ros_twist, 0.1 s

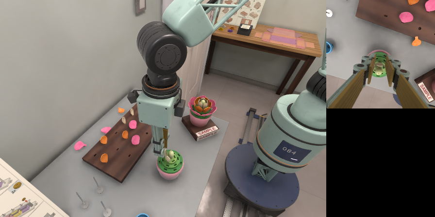R 598 -504 138, 0 2 -100, -98 -19 0, 27. Camera 907 -343 636, -65 -33 -68, -48 88 3

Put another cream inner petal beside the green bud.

twist: {linear: {x: -0.035, y: -0.046, z: 0.034}, angular: {x: 0.00, y: 0.00, z: 0.00}}
gripper: {position: 0.027}
